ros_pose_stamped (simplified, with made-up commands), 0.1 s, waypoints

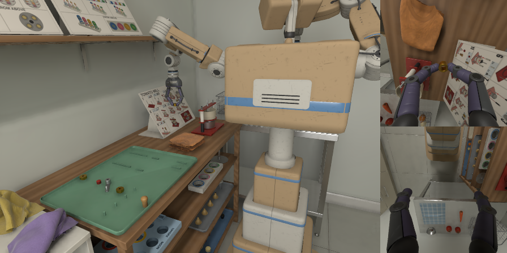R 283 14 329, 0 0 -100, 0 100 0, 126, tips 0 -74 146, 0 74 147. L 113 591 209, -1 1 -100, -23 97 1, 13, tips 0 15 145, 0 -15 146. Base. Camera -994 -112 518, 83 46 -33, 47 -88 -5
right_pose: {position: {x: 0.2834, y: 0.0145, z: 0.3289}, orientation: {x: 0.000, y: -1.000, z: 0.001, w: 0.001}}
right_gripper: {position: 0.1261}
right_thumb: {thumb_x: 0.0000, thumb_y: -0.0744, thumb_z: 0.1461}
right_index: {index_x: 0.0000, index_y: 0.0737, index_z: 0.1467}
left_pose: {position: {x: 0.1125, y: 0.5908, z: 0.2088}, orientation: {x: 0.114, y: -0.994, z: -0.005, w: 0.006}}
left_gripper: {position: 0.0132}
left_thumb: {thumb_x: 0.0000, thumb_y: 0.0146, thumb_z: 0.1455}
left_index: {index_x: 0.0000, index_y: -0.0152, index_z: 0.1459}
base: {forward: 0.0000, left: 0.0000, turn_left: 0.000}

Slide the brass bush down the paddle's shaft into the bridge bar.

right_pose: {position: {x: 0.2834, y: 0.0145, z: 0.3289}, orientation: {x: 0.000, y: -1.000, z: 0.000, w: 0.001}}
right_index: {index_x: 0.0000, index_y: 0.0736, index_z: 0.1468}
left_pose: {position: {x: 0.1418, y: 0.5791, z: 0.2163}, orientation: {x: 0.140, y: -0.990, z: 0.000, w: 0.004}}
left_gripper: {position: 0.0001}
left_thumb: {thumb_x: 0.0000, thumb_y: 0.0029, thumb_z: 0.1410}
left_index: {index_x: 0.0000, index_y: 0.0024, index_z: 0.1386}
base: {forward: 0.0005, left: 0.0002, turn_left: 0.000}
